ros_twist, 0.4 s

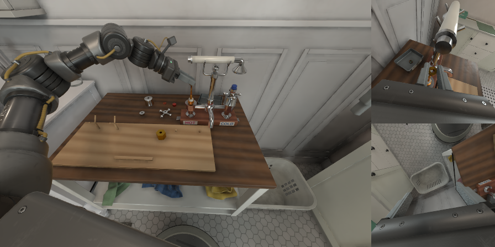R 472 -360 271, 0 0 -100, 0 100 0, 110. L 622 139 212, 33 -78 -53, -92 -39 0, 20. Base. Head 16 44. Camera 129 22 458, 69 20 -70, 27 -96 0

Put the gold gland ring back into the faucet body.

right_twist: {linear: {x: 0.000, y: 0.000, z: 0.000}, angular: {x: 0.00, y: 0.00, z: 0.00}}
right_gripper: {position: 0.110}
left_twist: {linear: {x: 0.002, y: 0.000, z: -0.012}, angular: {x: 0.00, y: 0.00, z: 0.00}}
left_gripper: {position: 0.008}
cmd_vel: {linear: {x: 0.000, y: 0.000}, angular: {z: 0.000}}
head: {pan: 0.00, tilt: 0.00}
